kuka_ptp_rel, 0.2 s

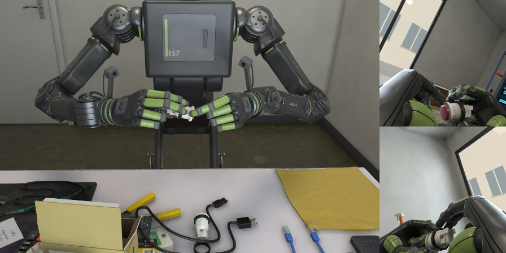R joints 33 39 -39 103 -44 22 150, 495 -31 237, 0 97 -23, 77 14 62, 36, tips 16 21 124, 24 72 125, 6 72 125, -10 41 66, -22 39 59. L joints 29 35 -40 116 29 -16 80, 496 0 231, 19 -96 -21, -90 -9 -42, 14, tips 15 -27 124, 15 -68 125, 7 -45 63, -10 -43 56, -22 -42 51. Torso joints 355. Camera 1144 -31 499, -91 3 -42, 3 100 1

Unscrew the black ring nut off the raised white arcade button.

R: PTP_REL {A1 -2.83, A2 -5.53, A3 6.40, A4 -4.23, A5 0.89, A6 9.00, A7 -11.12}
R: GRIP(28.9)
R: SET_thumb({thumb_x -0.9, thumb_y 2.5, thumb_z 0.0})
R: SET_index({index_x 0.0, index_y -3.1, index_z 0.0})
R: SET_middle({middle_x 0.0, middle_y -3.0, middle_z 0.0})
L: PTP_REL {A1 4.54, A2 2.41, A3 -2.34, A4 0.29, A5 7.47, A6 -5.16, A7 3.57}
L: GRIP(0.3)
